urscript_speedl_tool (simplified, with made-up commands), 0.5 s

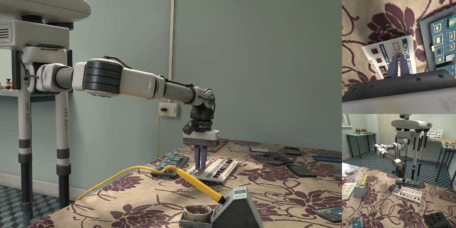R 108 296 1049, 1 100 -1, -93 2 38, 8. Base. Camera 332, 0 12 99, 100 -4 0

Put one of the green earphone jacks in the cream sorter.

speedl(in_tool([0.000, 0.000, 0.010, 0.00, 0.00, 0.00]), a=5)
rq_move(211)
set_base([0.000, 0.000, 0.000])
